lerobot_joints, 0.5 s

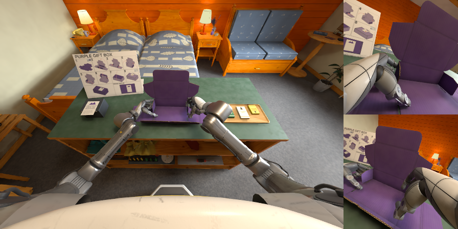R joints 16 30 -35 126 15 -65 56, 582 -94 96, 15 45 -88, 97 8 21, 25, tips 15 21 122, 17 77 123, 7 47 80, -10 43 71. L joints 10 27 -29 104 33 -23 55, 650 108 34, 24 -82 -51, -96 -14 -23, 66, tips 10 2 135, 15 -113 134, 7 -47 73, -11 -45 65. Torso joints 794. Base. Head 0 52. Camera 141 -2 629, 61 0 -80, 0 -100 0
{"right_j1.pos": 15.6, "right_j2.pos": 29.6, "right_j3.pos": -34.7, "right_j4.pos": 126.2, "right_j5.pos": 14.7, "right_j6.pos": -65.5, "right_j7.pos": 56.2, "right_grip.pos": 24, "right_thumb_x.pos": 14.8, "right_thumb_y.pos": 20.9, "right_thumb_z.pos": 121.9, "right_index_x.pos": 17.1, "right_index_y.pos": 77.1, "right_index_z.pos": 122.9, "right_middle_x.pos": 6.7, "right_middle_y.pos": 47.3, "right_middle_z.pos": 80.1, "right_ring_x.pos": -10.5, "right_ring_y.pos": 43.2, "right_ring_z.pos": 71.0, "left_j1.pos": 10.4, "left_j2.pos": 26.7, "left_j3.pos": -28.5, "left_j4.pos": 103.5, "left_j5.pos": 32.6, "left_j6.pos": -23.4, "left_j7.pos": 54.9, "left_grip.pos": 64, "left_thumb_x.pos": 9.9, "left_thumb_y.pos": 2.2, "left_thumb_z.pos": 134.9, "left_index_x.pos": 15.1, "left_index_y.pos": -113.4, "left_index_z.pos": 133.7, "left_middle_x.pos": 7.0, "left_middle_y.pos": -47.2, "left_middle_z.pos": 72.8, "left_ring_x.pos": -10.8, "left_ring_y.pos": -44.7, "left_ring_z.pos": 64.6, "t1.pos": 794.1, "forward.pos": 0.0, "left.pos": 0.0, "turn_left.pos": 0.0, "pan.pos": -0.1, "tilt.pos": 52.1}

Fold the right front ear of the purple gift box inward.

{"right_j1.pos": 18.8, "right_j2.pos": 39.9, "right_j3.pos": -40.0, "right_j4.pos": 131.8, "right_j5.pos": 20.9, "right_j6.pos": -66.5, "right_j7.pos": 43.9, "right_grip.pos": 22, "right_thumb_x.pos": 15.6, "right_thumb_y.pos": 23.1, "right_thumb_z.pos": 122.6, "right_index_x.pos": 16.9, "right_index_y.pos": 78.6, "right_index_z.pos": 123.1, "right_middle_x.pos": 6.7, "right_middle_y.pos": 46.6, "right_middle_z.pos": 80.4, "right_ring_x.pos": -10.5, "right_ring_y.pos": 43.5, "right_ring_z.pos": 71.8, "left_j1.pos": 9.9, "left_j2.pos": 26.0, "left_j3.pos": -29.1, "left_j4.pos": 101.8, "left_j5.pos": 31.8, "left_j6.pos": -20.5, "left_j7.pos": 52.7, "left_grip.pos": 48, "left_thumb_x.pos": 8.8, "left_thumb_y.pos": -1.3, "left_thumb_z.pos": 135.6, "left_index_x.pos": 16.0, "left_index_y.pos": -104.6, "left_index_z.pos": 136.6, "left_middle_x.pos": 7.0, "left_middle_y.pos": -47.0, "left_middle_z.pos": 73.0, "left_ring_x.pos": -10.8, "left_ring_y.pos": -45.0, "left_ring_z.pos": 64.3, "t1.pos": 793.2, "forward.pos": -0.2, "left.pos": 0.0, "turn_left.pos": 0.0, "pan.pos": -0.2, "tilt.pos": 52.0}
